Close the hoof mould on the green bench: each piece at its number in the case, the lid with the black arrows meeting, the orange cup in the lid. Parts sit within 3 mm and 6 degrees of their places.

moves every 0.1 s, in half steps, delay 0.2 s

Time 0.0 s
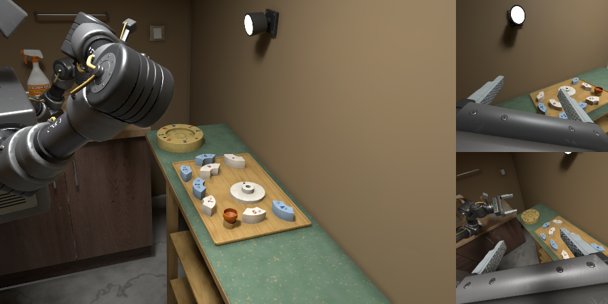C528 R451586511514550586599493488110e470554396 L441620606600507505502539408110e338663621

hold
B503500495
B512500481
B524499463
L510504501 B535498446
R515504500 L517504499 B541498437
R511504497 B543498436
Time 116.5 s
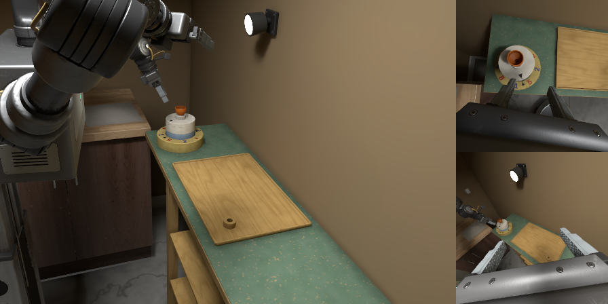C528 R485559489541550577590493457110e465528375 L452647634544589509522499402065e365587649

hold
hold
hold
hold
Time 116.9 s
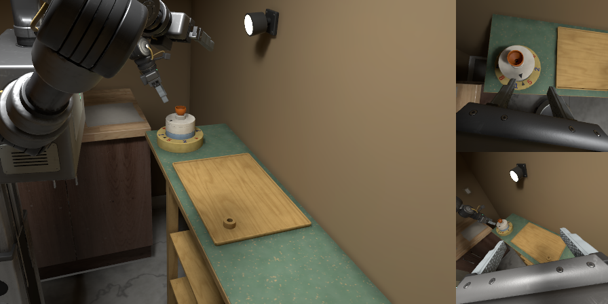C528 R484559489541550577590493457110e465528375 L452647634544589509522499402065e365587649

done
